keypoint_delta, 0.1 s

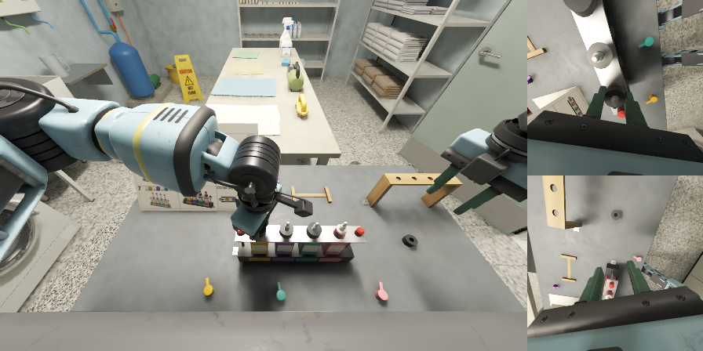R 363 286 199, 0 100 0, 42 0 -91, 42. L -10 394 185, 1 100 0, -51 0 -86, 32. Base. Head 0 48. Camera 1335, 0 74 67, 100 0 0

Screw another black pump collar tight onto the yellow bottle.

R500500500 L500502500516500527484500472
